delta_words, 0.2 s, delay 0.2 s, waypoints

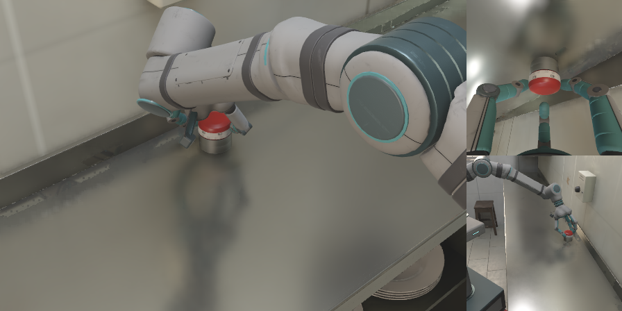R -33 685 980, 15 82 55, -73 -29 62, 57, tips 0 -43 179, 38 22 179, -24 14 174. Camera 751, 0 63 78, 100 0 0

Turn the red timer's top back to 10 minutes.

R down 8 tipright 1 close 17t500514495i486484493m502498499
